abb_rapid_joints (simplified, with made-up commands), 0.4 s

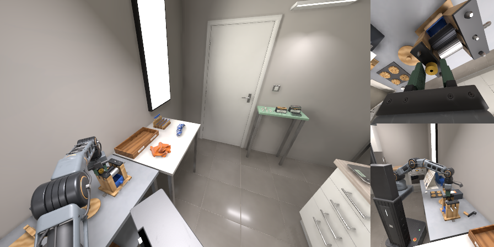R joints 101 55 52 0 74 167, -59 -597 186, -1 0 -100, -100 -3 1, 35. Torso joints 577. Base. Head -130 29. Camera -118 96 772, -56 -67 -49, -77 64 0
MoveAbsJ [101.2,54.5,51.8,-0.4,73.7,167.3], v10, fine, tool0;
g_MoveTo 34.6;
Set_torso [577.3];
Set_base [0.0,0.0,0.0];
Set_head [-129.8,29.2];

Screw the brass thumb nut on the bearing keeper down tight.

MoveAbsJ [101.2,54.2,52.5,-0.4,73.1,120.7], v10, fine, tool0;
